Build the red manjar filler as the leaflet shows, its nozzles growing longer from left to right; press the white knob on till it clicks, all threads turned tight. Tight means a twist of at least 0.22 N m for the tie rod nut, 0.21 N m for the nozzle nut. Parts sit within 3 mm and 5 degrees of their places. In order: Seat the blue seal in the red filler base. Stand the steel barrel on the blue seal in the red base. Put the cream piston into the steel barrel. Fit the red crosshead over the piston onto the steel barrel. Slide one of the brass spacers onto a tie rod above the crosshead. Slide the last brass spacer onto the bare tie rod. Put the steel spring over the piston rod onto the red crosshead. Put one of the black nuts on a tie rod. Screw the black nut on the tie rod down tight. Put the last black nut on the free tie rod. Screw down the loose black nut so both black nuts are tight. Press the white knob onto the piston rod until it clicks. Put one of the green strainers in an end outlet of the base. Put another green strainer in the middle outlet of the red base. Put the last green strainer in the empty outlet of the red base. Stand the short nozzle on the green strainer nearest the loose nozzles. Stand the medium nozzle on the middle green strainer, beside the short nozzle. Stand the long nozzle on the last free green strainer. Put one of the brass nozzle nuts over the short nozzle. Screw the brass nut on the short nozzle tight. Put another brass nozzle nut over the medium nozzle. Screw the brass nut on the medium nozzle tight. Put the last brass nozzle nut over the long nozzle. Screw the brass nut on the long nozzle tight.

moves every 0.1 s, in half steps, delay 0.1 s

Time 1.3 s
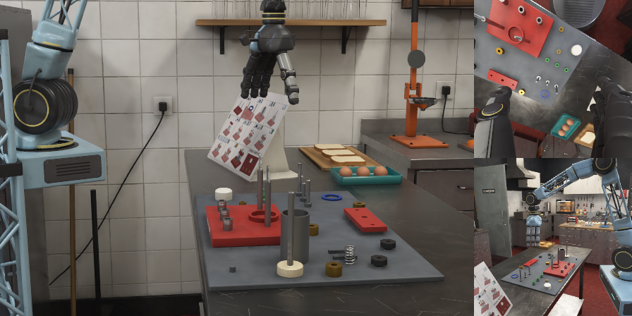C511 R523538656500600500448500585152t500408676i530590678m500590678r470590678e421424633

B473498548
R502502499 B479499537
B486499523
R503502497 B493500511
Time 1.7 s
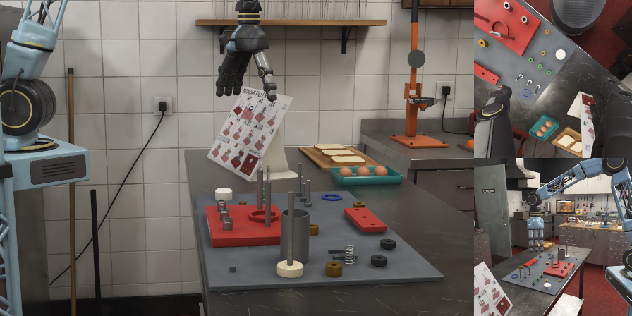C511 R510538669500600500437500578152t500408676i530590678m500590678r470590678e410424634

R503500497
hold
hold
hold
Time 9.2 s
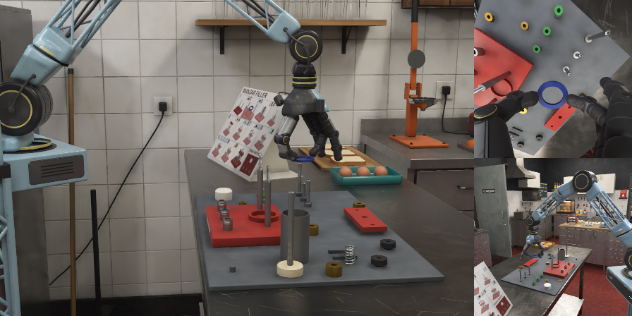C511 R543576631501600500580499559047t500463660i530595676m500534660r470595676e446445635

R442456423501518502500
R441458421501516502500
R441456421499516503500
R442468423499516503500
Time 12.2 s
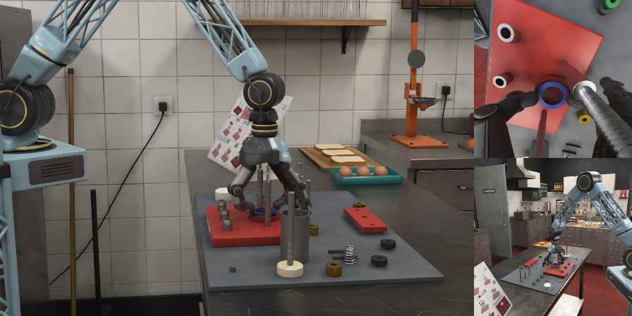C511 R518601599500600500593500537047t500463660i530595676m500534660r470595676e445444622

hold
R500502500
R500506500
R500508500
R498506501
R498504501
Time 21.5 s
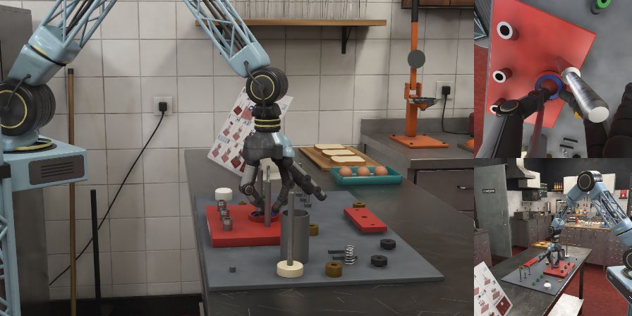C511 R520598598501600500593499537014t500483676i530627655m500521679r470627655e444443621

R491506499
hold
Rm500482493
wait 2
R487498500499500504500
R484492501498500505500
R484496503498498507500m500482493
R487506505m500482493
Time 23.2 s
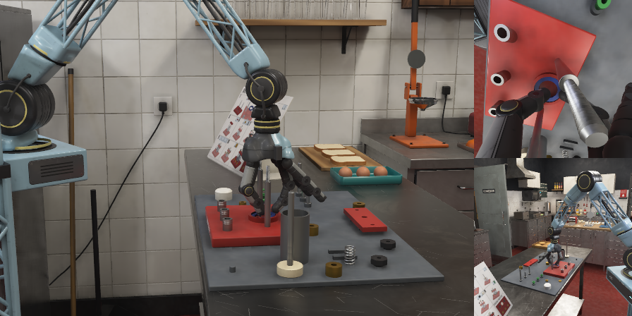C511 R520599599501600499593499537014t500483676i530627655m500521676r470627655e445444622

R482530496500500506500
R487530498493500522500
R494530500490498531500
R489528498491498530500
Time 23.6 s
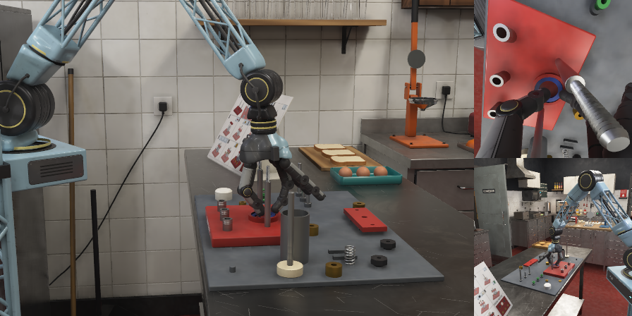C511 R520599599503600499593498537015t500483676i530627655m500521676r470627655e444444622

R482518496499500511500
R477506493506500492500
R477492493506498492500
R484482497
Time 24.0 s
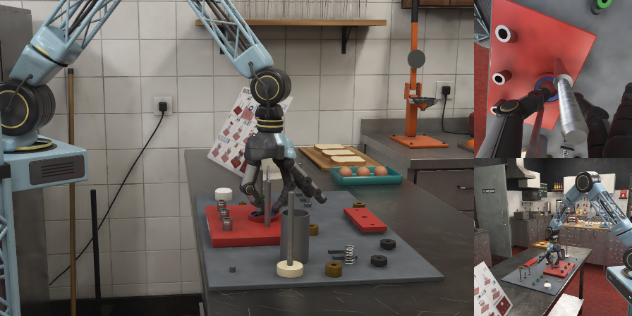C511 R519598599500600499593501537016t500483676i530627655m500522678r470627655e445444623

R494472500501498504500
R492468501m500481493
R491480499
Rm500484494
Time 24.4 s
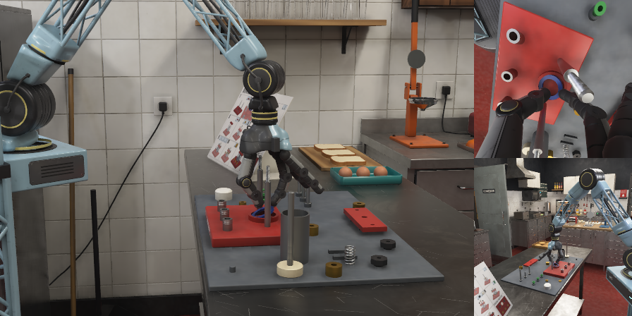C511 R518593599501600500593499537014t500483676i530627655m500520679r470627655e440441622

R497504497499500503500m500485495
Rm500485494
Rm500485494
R497508499m500484494
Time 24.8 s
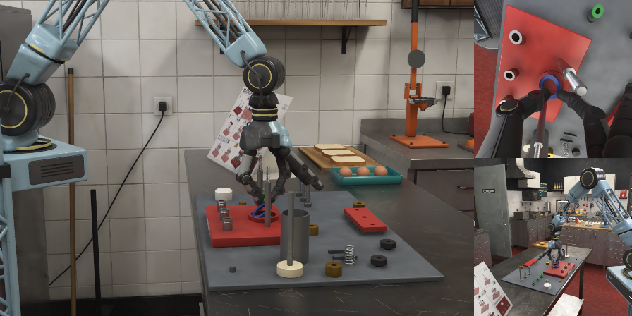C511 R518592599501600500593499538010t500483676i530627655m500517677r470627655e440440622

R502512499m500484494
R504516499m500484493
R502518499
R499520498
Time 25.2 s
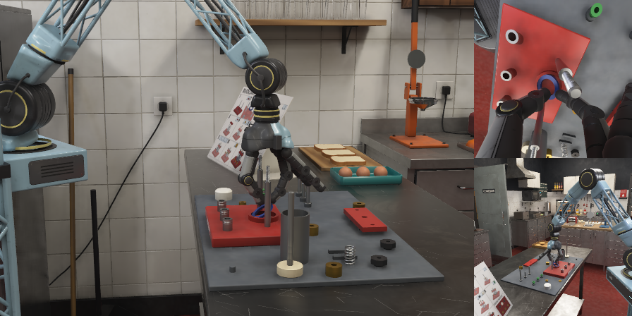C511 R520593599501600500593499538007t500483676i530627655m500514676r470627655e441441622

R499520498
R499518496
R497514497
R499506496
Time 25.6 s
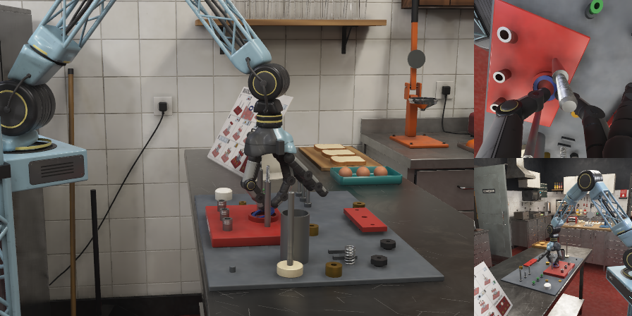C511 R521596600501600500593499538007t500483676i530627655m500513676r470627655e444443622

R501498497
R495492498
R486488496
R477492493
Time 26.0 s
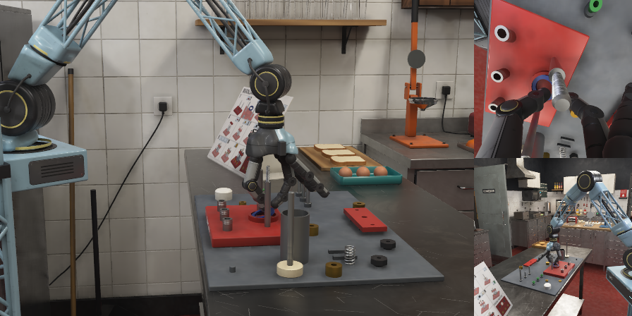C511 R522596600500600500593500538004t500483676i530627655m500511675r470627655e444443622

R475498494
R479504495
hold
hold
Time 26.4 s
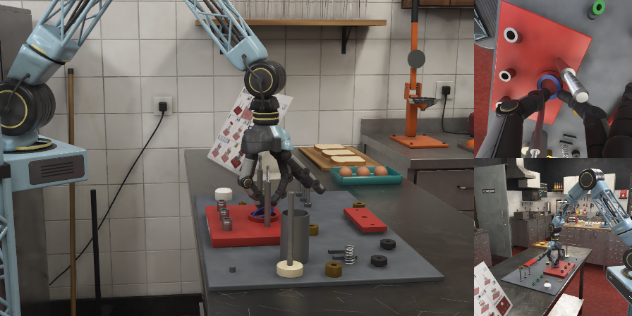C511 R519594599501600500593499537012t500483676i530627655m500519677r470627655e441441622

R489504499
hold
hold
R496504499
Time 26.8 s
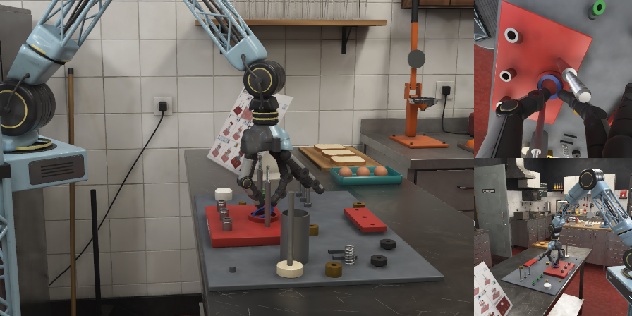C511 R519594599501600500593499537012t500483676i530627655m500519678r470627655e441441622

R501502502
R503504503
R501506502
R500510500
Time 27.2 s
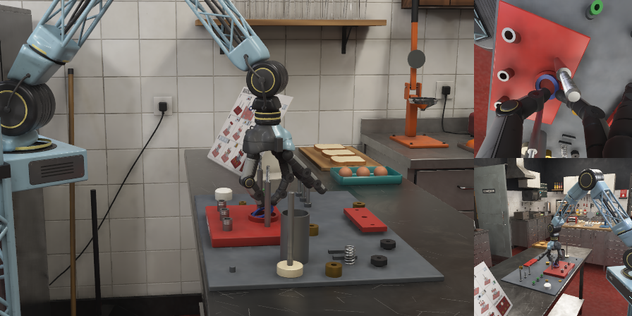C511 R520594599501600500593499537007t500483676i530627655m500514676r470627655e442442622

R497514499
R497516499
R497516499
R497512499
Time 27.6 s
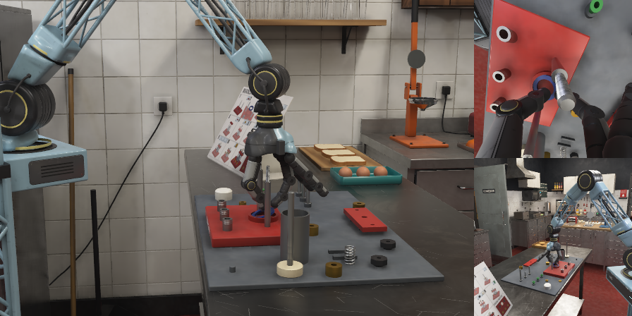C511 R521596600501600500593499538006t500483676i530627655m500513675r470627655e443443622

R499508498
R502504499
R504502499
R504500499
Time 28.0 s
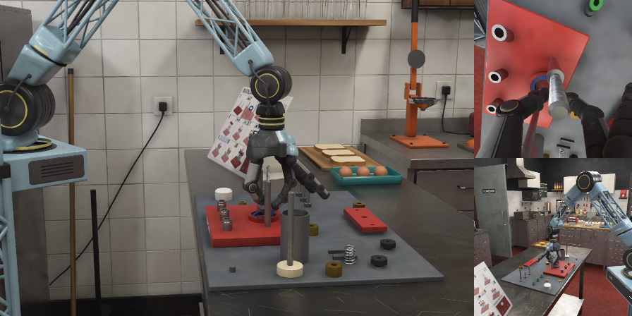C511 R522597600500600500593500538003t500483676i530627655m500510675r470627655e445444622

R501498497
R500494500
R500492500
R501490502
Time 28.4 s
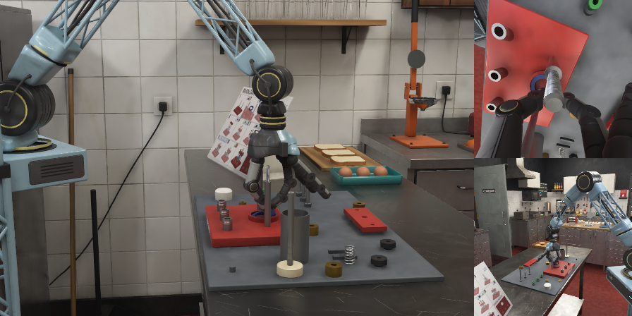C511 R523596599500600500593500538000t500483676i530627655m500503672r470627655e445444622

R501490502
hold
hold
hold
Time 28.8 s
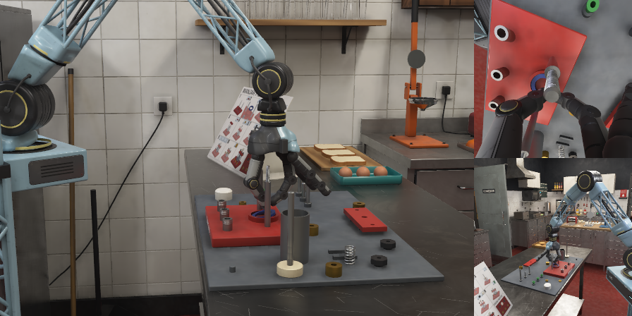C511 R523595600500600500593500538000t500483676i530627655m500503672r470627655e444443623

Rm500503503
R499498498m500510505
Rm500512506
Rm500510504
Rm500506502
hold
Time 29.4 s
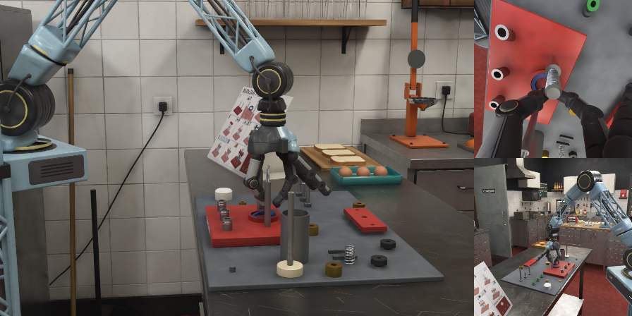C511 R523595599500600500593500538007t500483676i530627655m500514677r470627655e444443623

hold
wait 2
R495500498
R489502493
R487502492
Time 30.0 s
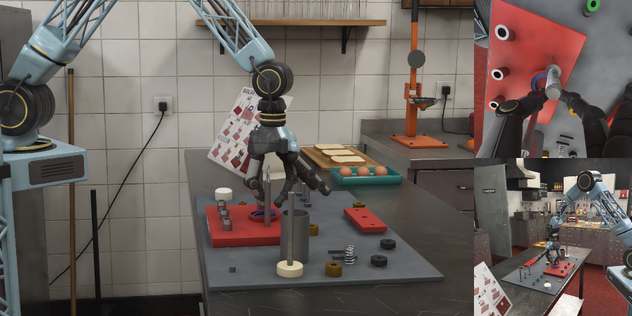C511 R522595599500600500593500538010t500483676i530627655m500516678r470627655e444443623

R486502496
R491504499
R496508499
R498510501
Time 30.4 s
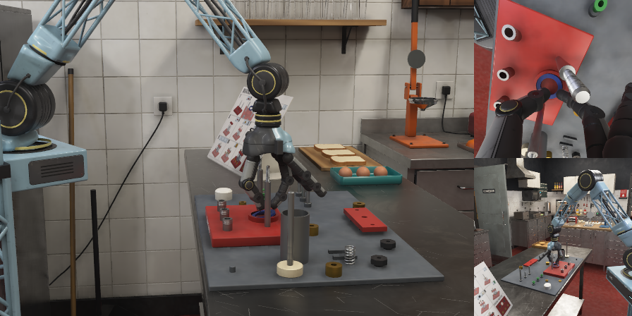C511 R520595598500600500593500538010t500483676i530627655m500516678r470627655e443443622

R498512501
R496512501m500501501
R496514501m500503502
R497514499m500504502
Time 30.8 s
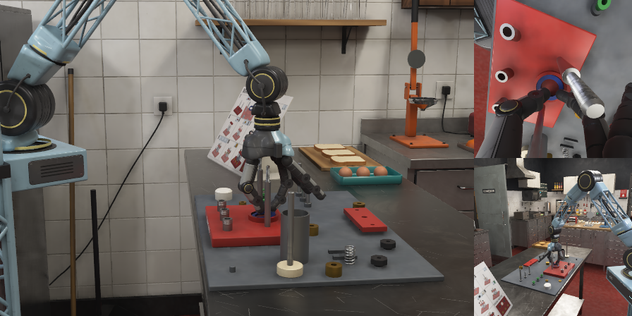C511 R519597598500600500593500538009t500483676i530627655m500515677r470627655e444443622

R497512499m500504502
R498512501
R498512501
hold
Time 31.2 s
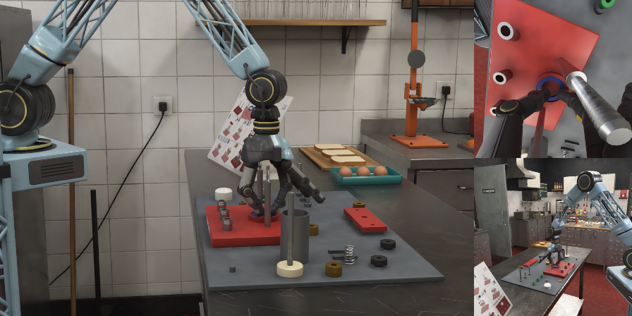C511 R519599598500600500593500538010t500483676i530627655m500517678r470627655e445444621

Rm500503502
hold
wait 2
R498500501m500504502
R498492501m500505502
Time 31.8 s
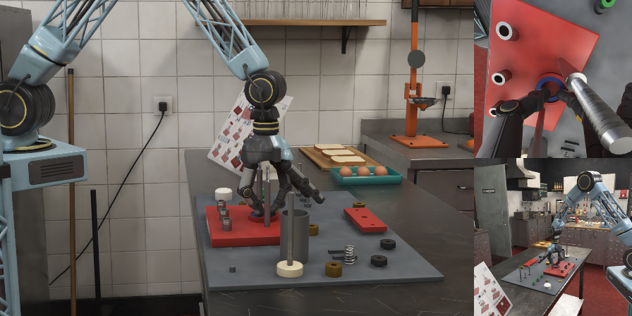C511 R519599598501600500593499538009t500484676i530627655m500516678r470627655e445444621

R494492502500500500500m500505502
R492494503501500497500m500502500
R492502501502500495500m500498499
R496510499502500495500m500496498
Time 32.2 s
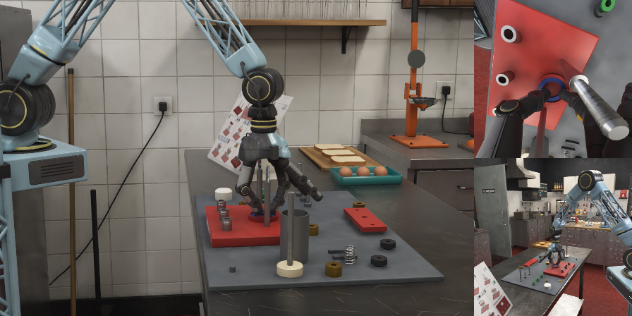C511 R518598599502600501593498538013t500484676i530627655m500520680r470627655e443443621

R497516499502500495500
R499518498t500498501
R497520499t500495502
R497522499501500497500t500491504
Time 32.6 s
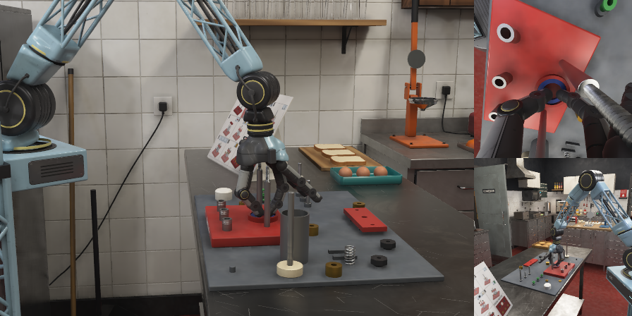C511 R518600599505600502593495537004t500487674i530627655m500515677r470627655e443443619

R496520499502500495500t500487505m500504503
R495518498504500492500t500483505m500508504
R497518499501500502500t500479506m500510504
R500518500498500511500t500475507m500513505
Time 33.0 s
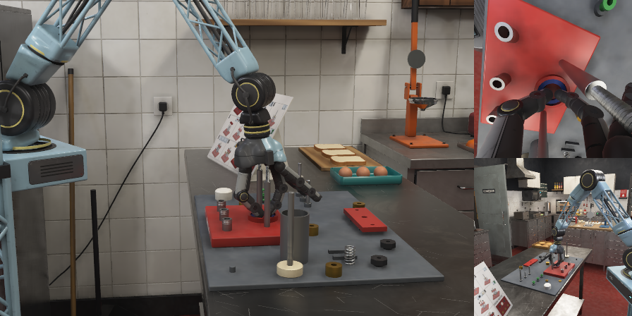C511 R517601598509600503592491537002t500488674i530627655m500513677r470627655e442442618

R503518501493500517500t500472508m500516505
R500516500493500517500t500471507m500519505
R496504499497500510500t500471507
R493492498500500500500m500519505
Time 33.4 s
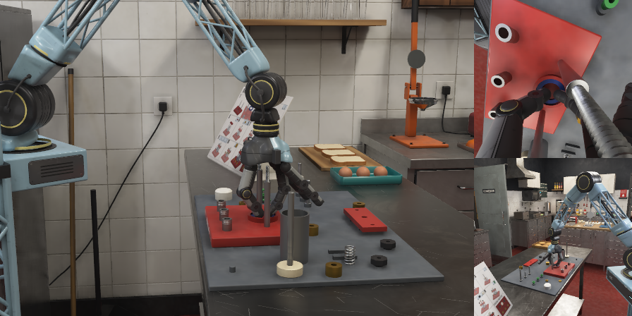C511 R519601599499600499593502538004t500483676i530627655m500511676r470627655e446445622

R490480495t500477505m500519505
R492476496t500485503m500516504
R497472497500500500500t500498500m500505502
R497470499t500511497m500492499
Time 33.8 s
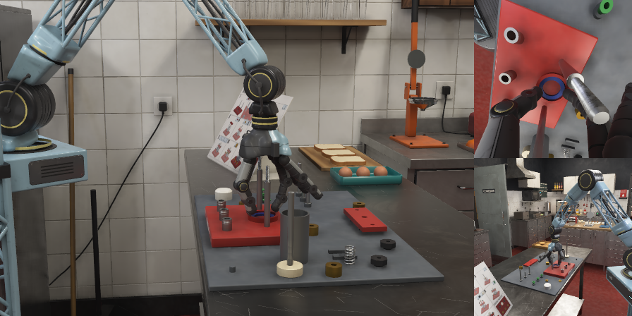C511 R518596599500600500593500538042t500466680i530627655m500531681r470627655e443442622

R500478500t500516496m500487497
R501492504t500513497m500488497
Rt500508498m500493498
Rm500496499
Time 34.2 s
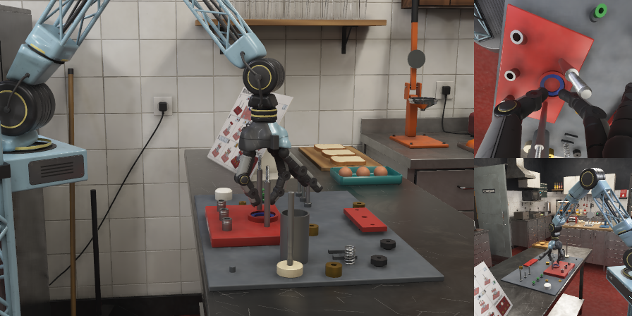C511 R518593599500600500593500538016t500480677i530627655m500519679r470627655e440440623

Rm500498499
Rt500491504i500495505m500509503r500495505
Rt500471507i500484513m500534507r500484513
R499500498t500441504i500472519m500548505r500472519
Rt500434497i500474517m500559497r500474517
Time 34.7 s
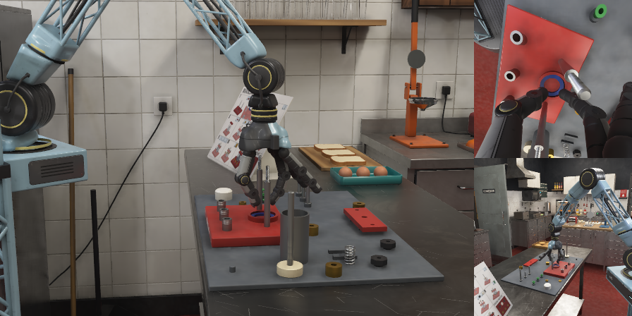C511 R518593599500600500593500538030t500474680i530622660m500527682r470622660e440440623

Rt500448493i500478512m500544494r500478512
R500500500m500528493
Rt500487495m500512496
hold
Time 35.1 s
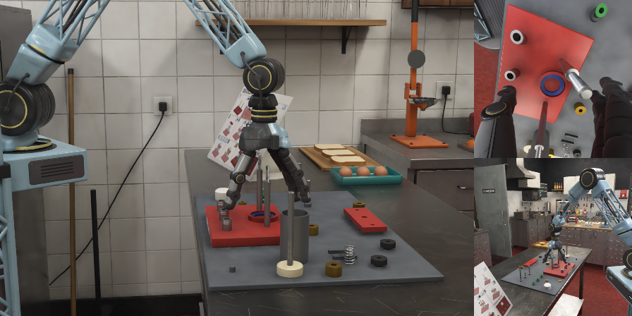C511 R518593599500600500593500538151t500412678i530593677m500586680r470593677e440440623

R500498500t500500499i500497500m500500499r500497500
R500488500t500504499i500494500m500495500r500494500
R501474497t500508500i500491500m500492500r500491500
R504460480500502500500t500510499i500490499m500490500r500490499
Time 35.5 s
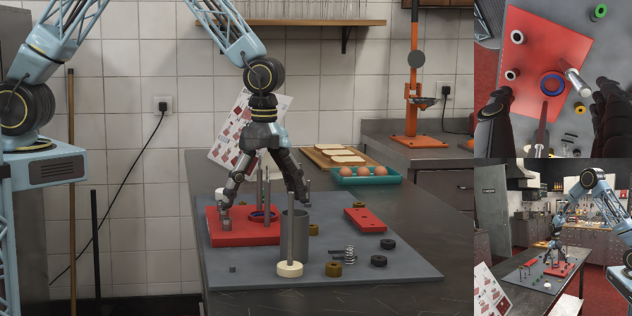C511 R518592599500600500593500538152t500410677i530588679m500588678r470588679e440440623

R511452458500504500500t500510499i500490499m500490499r500490499
R518456430500506500500t500509499i500490499m500490499r500490499
R522466412500506500500t500507500i500490500m500490500r500490500
R524472403500506500500t500506500i500489500m500489500r500489500
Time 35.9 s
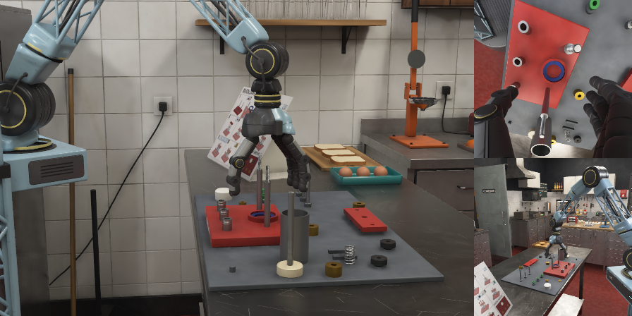C511 R520582590500600500594500535130t500422676i530575678m500575678r470575678e437438620

R525472400500506500500t500506500i500489500m500489500r500489500
R526470402500506500500t500507500i500488500m500488500r500488500
R526472402500506500500t500508499i500489500m500488500r500489500
R526472402500508500500t500509499i500488500m500488500r500488500
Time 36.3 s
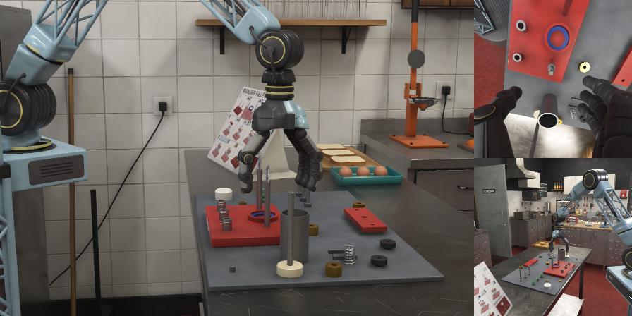C511 R525576569500600500595500531110t500429676i530562678m500562678r470562678e440442612

R522476406500508500500t500509499i500488500m500488500r500488500
R520498423t500510500i500495500m500495500r500495500
R515524446499502498500t500510500i500495500m500495500r500495500
R508536474497502499500t500511500m500498500
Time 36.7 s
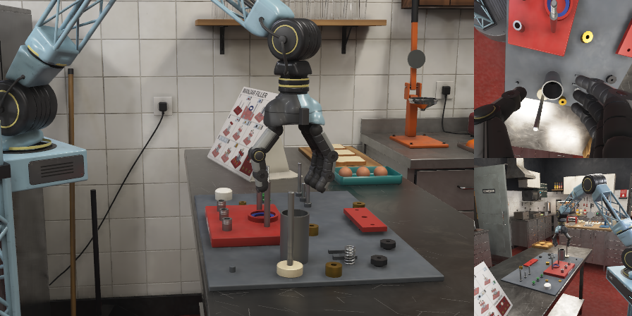C511 R530572550500600501596500527087t500438675i530549678m500549678r470549678e444447603

R501530491t500510500
R498516501i500494500m500495500r500494500
Rt500501500i500499500m500499500r500499500
Rt500502500
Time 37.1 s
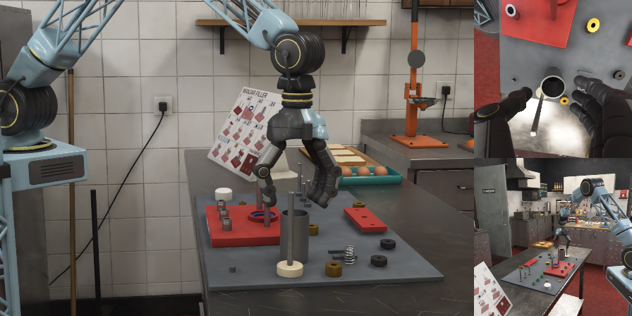C511 R531578546500600500597500526074t500449676i530546678m500546678r470546678e447450601

Ri500502500r500502500
hold
hold
R500512500
R498528501
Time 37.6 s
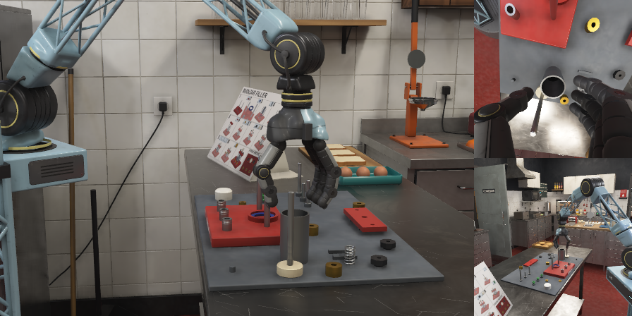C511 R531579546500600500597500526072t500450676i530546678m500546678r470546678e447450601

R498546501
R500550500
R500540500
R500524500
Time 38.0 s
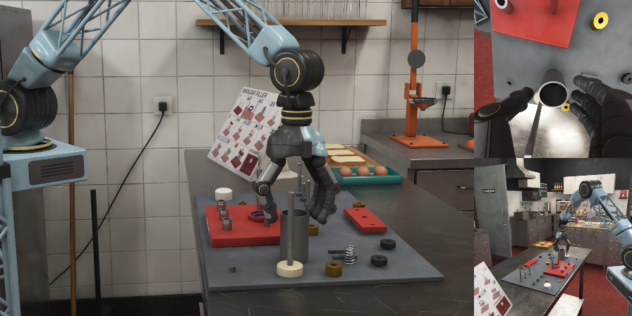C511 R531588546500600500597500526072t500451676i530546678m500546678r470546678e450453599

R498510501
hold
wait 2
Rt500504500i500497500m500497500r500497500
Rt500505500i500495500m500495500r500495500
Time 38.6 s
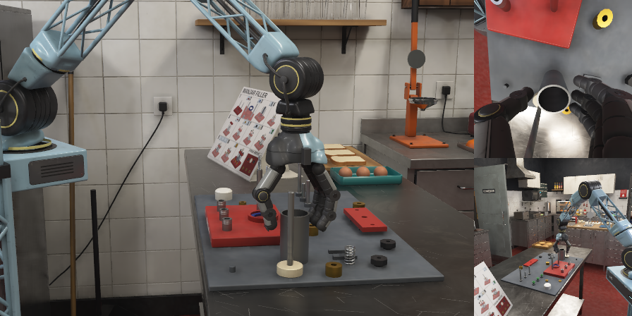C511 R531590546500600500597500526072t500451676i530546678m500546678r470546678e451454599

Rt500505500
Rt500505500i500495500m500495500r500495500
Rt500505500i500495500m500495500r500495500
Rt500505500i500495500m500495500r500495500
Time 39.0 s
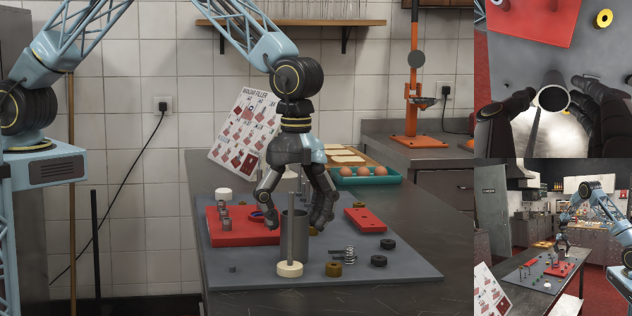C511 R531590546500600500597500526061t500456676i530541678m500541678r470541678e451454599

Rt500505500i500495500m500495500r500495500
Rt500505500i500495500m500501500r500495500
Rt500505500i500495500m500501500r500495500
Rt500499500i500495500r500495500
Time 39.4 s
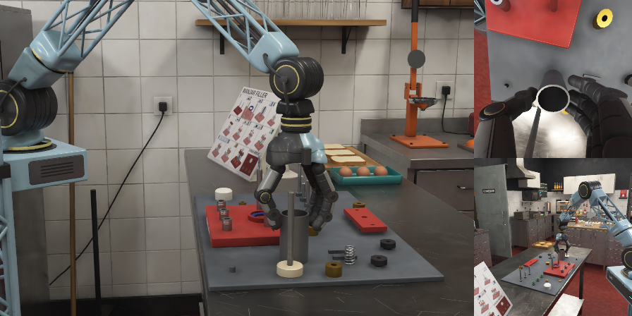C511 R531590546500600500597500526055t500460676i530535678m500538678r470535678e451454599

Rt500499500i500495500r500495500
Ri500495500r500495500
Ri500495500r500495500
Ri500495500r500495500
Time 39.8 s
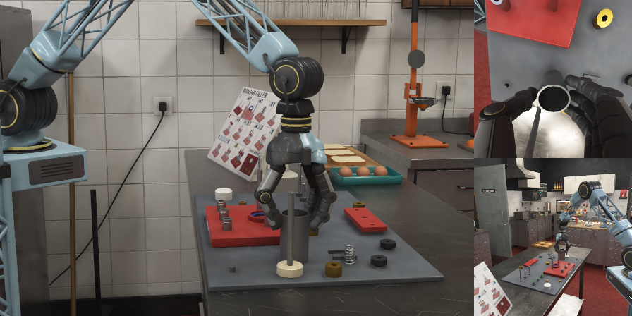C511 R531590546500600500597500526056t500460676i530529678m500539678r470529678e451454599

Ri500495500r500495500
Ri500495500r500495500
Ri500495500r500495500
Ri500501500r500495500
